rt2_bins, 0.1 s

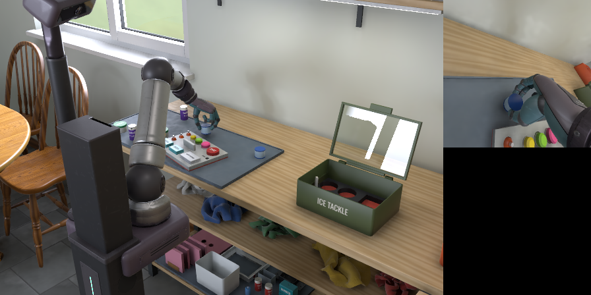R 620 284 47, 0 0 -100, 77 -64 0, 33, tips 15 22 124, 24 71 125, 6 68 125, -10 40 66, -21 39 60. Base. Camera -730 -1012 879, 67 60 -44, 66 -75 -2

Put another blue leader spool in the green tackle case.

0 124 111 138 128 129 128 212 128 127 128 128 128 128 128 128 128 128 128 128 128 128 128 128 128 128
